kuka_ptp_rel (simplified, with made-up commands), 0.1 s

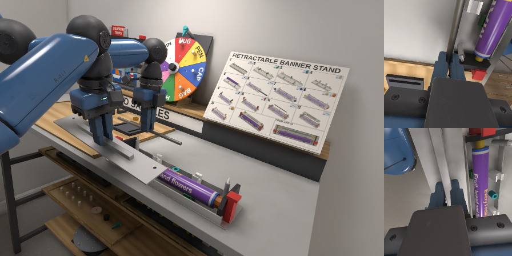R joints -15 -7 132 0 -113 -73, 389 -131 1037, 20 6 -98, 98 -4 20, 13. L joints -34 41 60 0 -101 -58, 567 -106 1019, 0 0 -100, -100 2 0, 9. Torso joints 805. Base. Camera 74 -551 1258, 82 47 -32, 54 -83 15

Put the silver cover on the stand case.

R: PTP_REL {A1 -0.14, A2 0.05, A3 -0.03, A4 -0.07, A5 -0.03, A6 0.10}
R: GRIP(0.0)
L: PTP_REL {A1 0.06, A2 -0.07, A3 0.12, A4 0.03, A5 -0.04, A6 -0.06}
L: GRIP(0.0)
SET_base({forward -4.9, left -21.2, turn_left -0.05})
